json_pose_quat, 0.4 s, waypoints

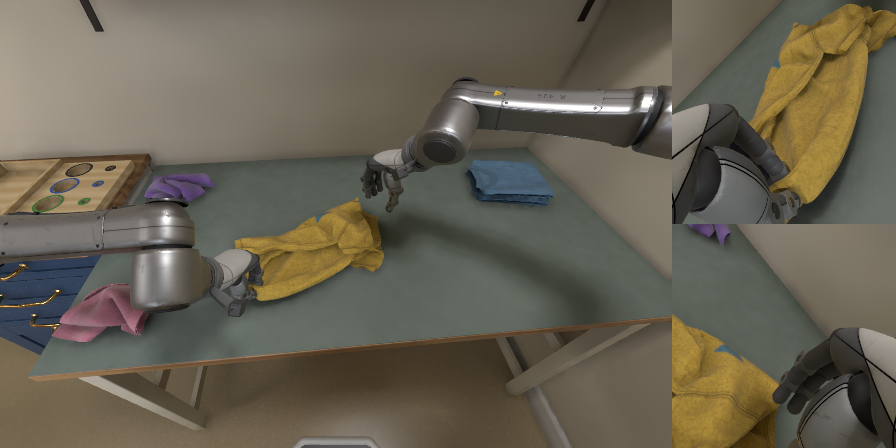R 623 -99 923, 0 0 -100, 83 55 0, 44, tips 14 20 134, 25 81 135, 6 81 135, -11 82 131. L 434 175 829, -1 0 -100, -97 25 1, 0, tips 19 -51 131, 22 -65 136, 6 -60 135, -12 -55 131. Base. Head 0 46. Camera 136 1 1347, 69 0 -72, 0 -100 0
{"right": {"position": [0.623, -0.099, 0.923], "rotation": [0.001, -0.473, -0.881, 0.000], "gripper": 0.044, "thumb": [0.014, 0.020, 0.134], "index": [0.025, 0.081, 0.135], "middle": [0.006, 0.081, 0.135], "ring": [-0.011, 0.082, 0.131]}, "left": {"position": [0.434, 0.175, 0.829], "rotation": [0.004, 0.612, -0.791, -0.002], "gripper": 0.000, "thumb": [0.019, -0.051, 0.131], "index": [0.022, -0.065, 0.136], "middle": [0.006, -0.060, 0.135], "ring": [-0.012, -0.055, 0.131]}, "base": [0.000, 0.000, 0.000], "head": [0.001, 0.801]}

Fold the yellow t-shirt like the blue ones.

{"right": {"position": [0.618, -0.106, 0.935], "rotation": [0.034, -0.497, -0.867, -0.022], "gripper": 0.049, "thumb": [0.014, 0.018, 0.134], "index": [0.025, 0.084, 0.135], "middle": [0.006, 0.084, 0.135], "ring": [-0.011, 0.085, 0.131]}, "left": {"position": [0.443, 0.169, 0.878], "rotation": [0.002, 0.577, -0.817, 0.000], "thumb": [0.022, -0.077, 0.116], "index": [0.021, -0.040, 0.125], "middle": [0.005, -0.049, 0.130]}}
